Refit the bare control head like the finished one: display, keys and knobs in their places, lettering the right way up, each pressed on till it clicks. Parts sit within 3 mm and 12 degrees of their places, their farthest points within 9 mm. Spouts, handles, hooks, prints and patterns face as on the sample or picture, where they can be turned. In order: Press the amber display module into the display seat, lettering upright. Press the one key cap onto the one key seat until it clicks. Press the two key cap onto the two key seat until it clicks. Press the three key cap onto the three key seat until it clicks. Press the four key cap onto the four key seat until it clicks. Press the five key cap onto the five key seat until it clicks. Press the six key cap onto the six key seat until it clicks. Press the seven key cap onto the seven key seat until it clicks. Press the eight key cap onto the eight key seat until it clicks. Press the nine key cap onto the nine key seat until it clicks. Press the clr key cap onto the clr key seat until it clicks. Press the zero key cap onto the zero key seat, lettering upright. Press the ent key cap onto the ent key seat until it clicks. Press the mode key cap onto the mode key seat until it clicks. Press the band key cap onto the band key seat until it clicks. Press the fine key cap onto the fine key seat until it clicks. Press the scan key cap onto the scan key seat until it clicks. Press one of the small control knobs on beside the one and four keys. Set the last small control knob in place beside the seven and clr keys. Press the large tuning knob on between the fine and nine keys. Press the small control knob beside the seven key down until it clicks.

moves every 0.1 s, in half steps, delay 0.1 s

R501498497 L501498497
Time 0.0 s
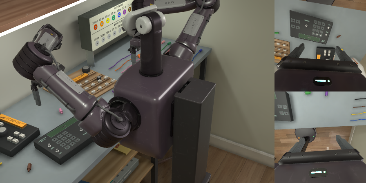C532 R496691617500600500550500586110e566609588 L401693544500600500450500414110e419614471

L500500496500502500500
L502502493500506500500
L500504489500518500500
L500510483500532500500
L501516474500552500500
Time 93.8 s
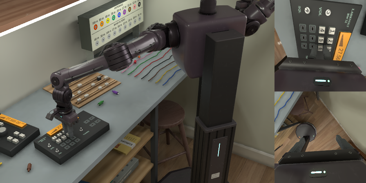C532 R643681709500600500595500532110e676599642 L412750552500600500422500563020e476644537

L504494499
L504488499
L503478501
L501472508500500500503e509498495
L501474525e502498499
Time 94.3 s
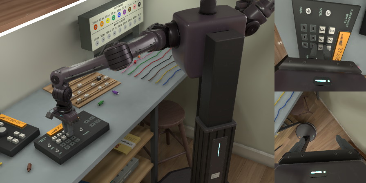C532 R643681709500600500595500532110e676599642 L413747552499600500422500563020e476643536

L500482545e491500505
L501486570
L499490592
L499492610
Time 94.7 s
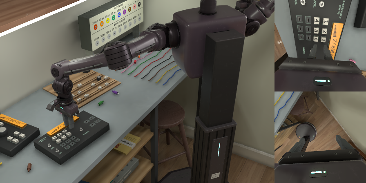C532 R643681709500600500595500532110e676599642 L413743560500600499422500563023e475643537

L500492618e452494538
L501496620e448498543
L501498620502502499500e445510551
L498498618e444504560
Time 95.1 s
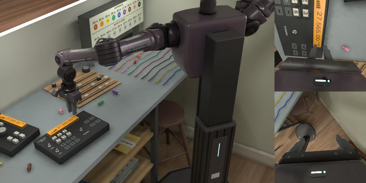C532 R643681709500600500595500532110e676599642 L412742588500600499422500563023e465644545

L501502615
L503506614
L499508610
L500514590
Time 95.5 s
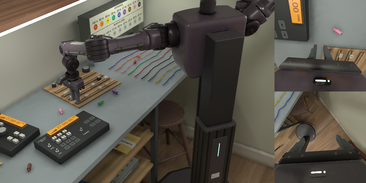C532 R643681709500600500595500532110e676599642 L412743614500600500423500564023e453646559

L501518570
L501520542
L502520521
L502512506
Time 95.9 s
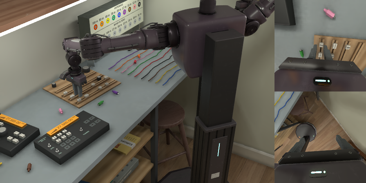C532 R642681709500600500595500532110e676599642 L412746630500600500423500564023e446650572

hold
hold
hold
L502502499500502500500
L501506497
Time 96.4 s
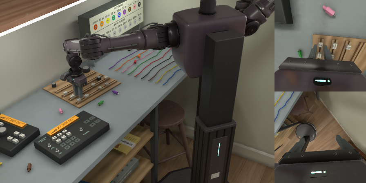C532 R643681709500600500595500532110e676599642 L412749632500600500423500564023e446651573

L499512498500502500500
L499518498
L502522499
L502520499
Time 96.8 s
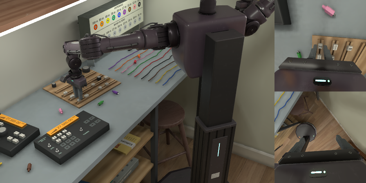C532 R643681709500600500595500532110e676599642 L412751632500600500424500565023e445651574

L504512499
L502502499
hold
L501498497500500500477
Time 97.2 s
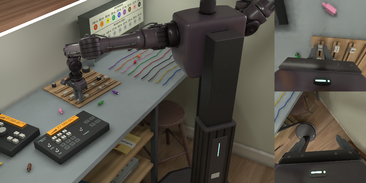C532 R643681709500600500595500532110e676599642 L412755632500600500424500565023e445652575

hold
hold
hold
hold
hold
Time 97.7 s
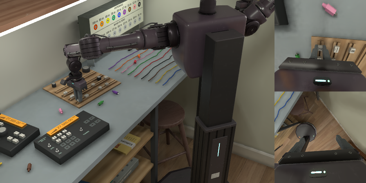C532 R643681709500600500595500532110e676599642 L412755632500600500424500565015e445652575

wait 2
L502492499
L502484499
L503470497
L503454492
L502446478
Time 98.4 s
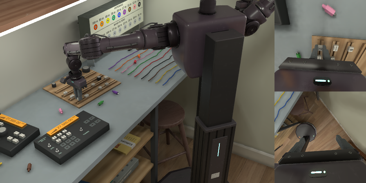C532 R643681709500600500595500532110e676599642 L412752632500600500424500565015e446651574

L501448457
L500460434e525486448
L502474409e535478440
L501486390e542466437
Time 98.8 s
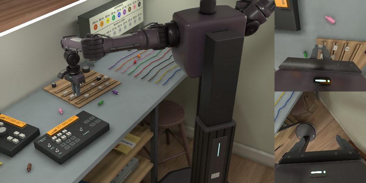C532 R643681709500600500595500532110e676599642 L411741623500600500424500565015e450648565

L500490382
L498492379500498500500
L498494379
L498496379e549476455
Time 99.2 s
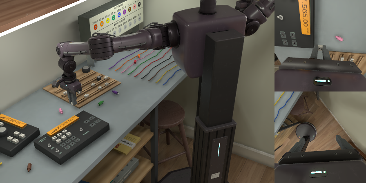C532 R643681709500600500595500532110e676599642 L411739600500600500424500564015e460640551

L498498379e544482464
L498502379e540486470
L500504376
L499504380500498500500
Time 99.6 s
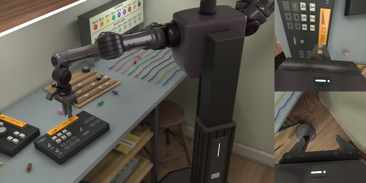C532 R643681709500600500595500532110e676599642 L410739570500600500423500564015e470636542

L499506385
L500506399
L500506416
L501504442e504510494
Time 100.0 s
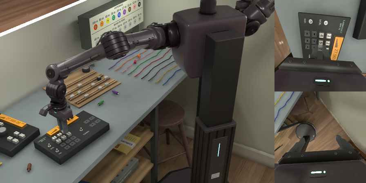C532 R643681709500600500595500532110e676599642 L409741545500600500423500563015e474634540

L502504467e502512495
L502510484e501508497
L500512496e496504501
L500508500
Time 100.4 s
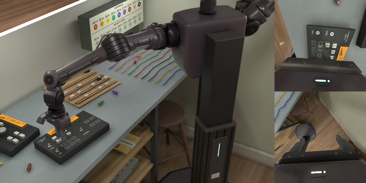C532 R643681709500600500595500532110e676599642 L409742536500600500423500563015e474636539

L503504501
hold
hold
hold
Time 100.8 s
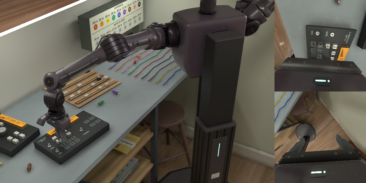C532 R643681709500600500595500532110e676599642 L409744536500600500423500563015e473636540

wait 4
L502500499
L502506499
L500510500
L500512500
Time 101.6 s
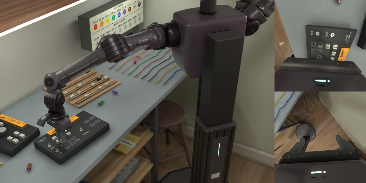C532 R643681709500600500595500532110e676599642 L409745536500600500423500563015e473637540

L502514499
L502512499
L504512500
L503514501501498502500
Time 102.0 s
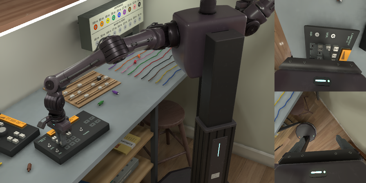C532 R643681709500600500595500532110e676599642 L408748536500600500423500563015e472638540

L503516501
L503518501500500500500
L503522501
L503524501
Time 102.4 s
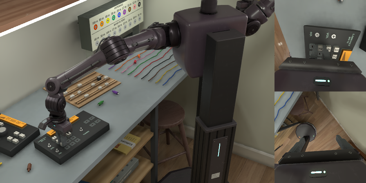C532 R643682709500600500595500532110e676599642 L409749536499600500422499563015e472639540

hold
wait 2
L502514499
L502510499
L502504499500500500500
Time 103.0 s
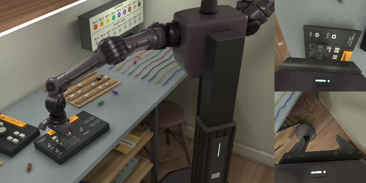C532 R643682709500600500595500532110e676599642 L409750536499600500422500563015e471640540

L502500499500500500510
L502500499500500500505
hold
hold
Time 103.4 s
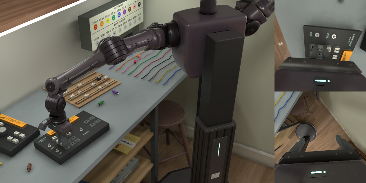C532 R643681709500600500595500532110e676599642 L409750536500600500422500563015e472639540

hold
hold
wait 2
L502496499
L502488499
